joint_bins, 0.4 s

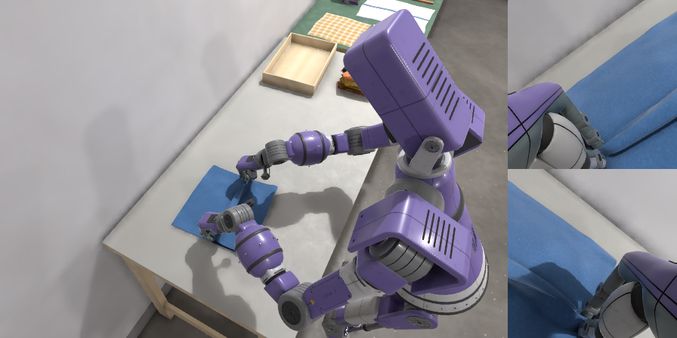R joints 49 25 -45 91 12 -68 44, 541 -117 23, 0 0 -100, 100 0 0, 0, tips 15 36 125, 21 50 126, 3 50 125, -12 47 121. L joints 43 20 -34 92 10 -69 34, 541 127 23, 0 0 -100, -100 1 0, 0, tips 16 -35 125, 21 -51 126, 4 -50 126, -12 -47 122. Torso joints 483. Base. Camera 167 597 1091, 27 -56 -78, -90 -43 0

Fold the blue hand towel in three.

128 129 129 132 129 124 128 0 128 128 128 128 128 128 128 128 128 128 128 128 129 129 129 131 129 124 128 0 128 128 128 128 128 128 128 128 128 128 128 128 128 128 128 128
